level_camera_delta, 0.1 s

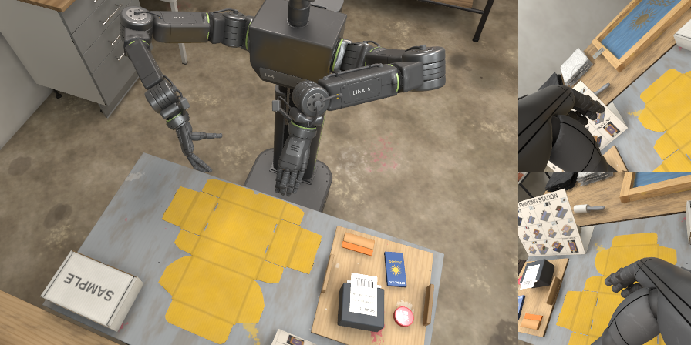R -137 895 620, 86 51 -3, -30 45 -84, 81, tips 13 -10 103, 18 89 104, 3 90 105, -11 90 102, -24 88 86. L 58 824 506, 0 100 0, 37 0 93, 81, tips 13 10 103, 18 -89 104, 3 -90 105, -11 -90 102, -24 -88 86. Base. Camera 2109, -1 85 53, 100 1 0

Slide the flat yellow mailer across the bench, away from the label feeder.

R518483445522539419500t500500500 L500500500 B500500500
